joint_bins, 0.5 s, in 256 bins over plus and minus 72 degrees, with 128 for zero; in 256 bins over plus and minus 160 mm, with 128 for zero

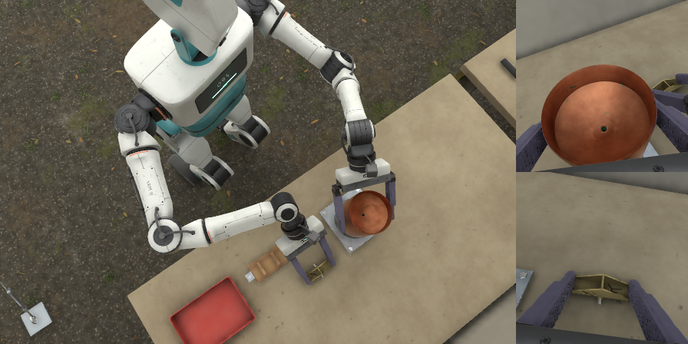R joints 87 35 -87 93 -140 78 77, 680 -208 871, 73 -19 -66, -26 -97 0, 80. L joints 73 10 -48 78 -133 72 16, 685 -29 962, 64 -45 -62, -58 -82 0, 128. Torso joints 222. Base. Camera 522 -301 1927, -15 19 -97, 76 65 0

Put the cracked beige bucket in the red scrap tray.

136 138 131 136 136 133 122 153 132 136 133 144 134 142 134 255 126 128 128 128
